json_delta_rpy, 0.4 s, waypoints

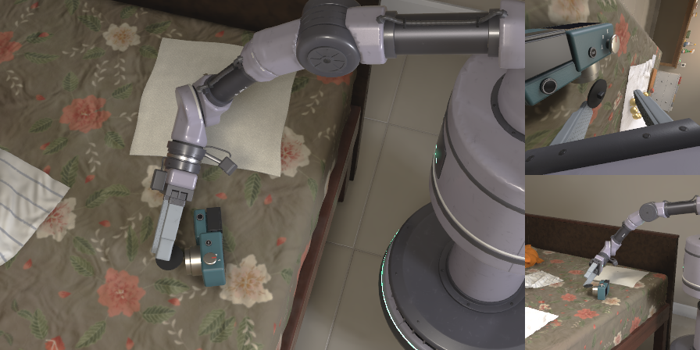R 590 305 85, 0 88 -48, -37 45 82, 72. Camera 203 898 1464, 16 -49 -86, -96 -29 -2

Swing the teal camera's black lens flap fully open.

{"arm": {"position": {"x": -11.8, "y": -3.2, "z": 9.3}, "rotation": {"roll": -0.1, "pitch": -15.8, "yaw": 7.0}}}
